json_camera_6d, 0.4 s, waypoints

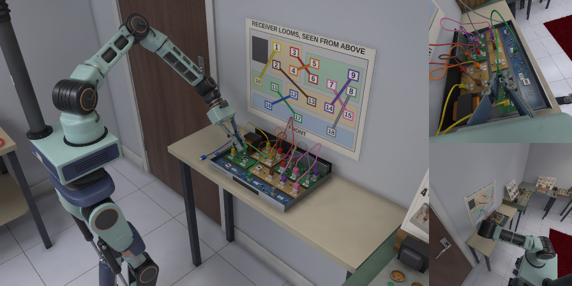R 106 10 1627, 51 86 -9, -75 39 -53, 11. Base. Camera 991, -6 -84 -55
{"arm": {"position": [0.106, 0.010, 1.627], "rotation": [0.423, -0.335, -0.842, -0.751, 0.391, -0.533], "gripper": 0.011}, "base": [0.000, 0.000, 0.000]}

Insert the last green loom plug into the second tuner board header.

{"arm": {"position": [0.106, 0.018, 1.633], "rotation": [0.426, -0.329, -0.843, -0.749, 0.394, -0.533], "gripper": 0.000}, "base": [0.000, 0.000, 0.000]}
